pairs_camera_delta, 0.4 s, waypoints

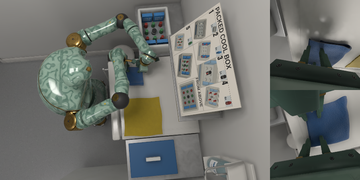R -50 -149 1300, 27 25 93, 3 96 -27, 29. L 27 -144 1301, -26 27 93, 3 96 -27, 29. Base. Camera 1277, 0 -21 -98

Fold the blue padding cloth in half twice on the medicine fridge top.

R: position x=+1 y=+1 z=+4 | L: position x=-2 y=+1 z=+3
